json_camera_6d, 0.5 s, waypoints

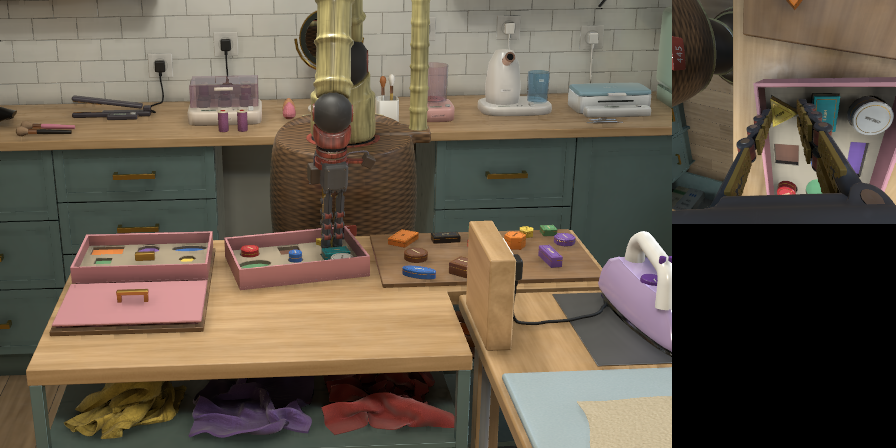R -16 19 2256, -3 88 48, 26 47 -84, 38. Camera 829, -1 -94 -34
{"arm": {"position": [-0.016, 0.019, 2.256], "rotation": [0.965, -0.099, 0.244, 0.261, 0.473, -0.841], "gripper": 0.038}}

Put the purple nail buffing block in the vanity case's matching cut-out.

{"arm": {"position": [0.029, -0.014, 2.236], "rotation": [0.965, -0.097, 0.244, 0.261, 0.470, -0.843], "gripper": 0.078}}
